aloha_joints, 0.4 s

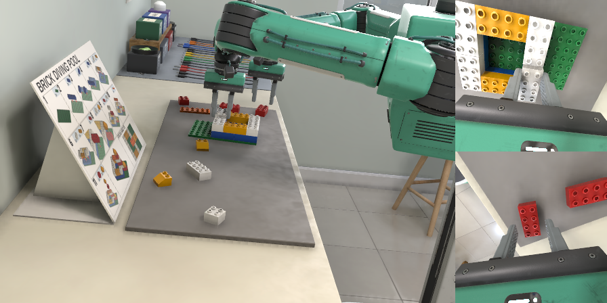R joints 90 69 -99 114 86 -82 -45, 506 -372 60, 0 0 -100, 100 1 0, 46. L joints 96 -3 -106 74 -80 76 -6, 583 -136 63, 0 0 -100, 99 15 0, 30. Torso joints 587. Base. Camera 239 1287 523, 20 -91 -37, -96 -25 10
[1.673, -0.057, -1.857, 1.293, -1.395, 1.320, -0.102, 0.28, 1.576, 1.208, -1.732, 1.995, 1.506, -1.423, -0.788, 0.42, 0.587, 0.000, 0.000, 0.000]

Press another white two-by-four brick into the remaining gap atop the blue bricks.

[1.653, -0.058, -1.869, 1.288, -1.407, 1.309, -0.102, 0.01, 1.563, 1.207, -1.736, 1.993, 1.497, -1.411, -0.787, 0.42, 0.587, 0.000, 0.000, 0.000]
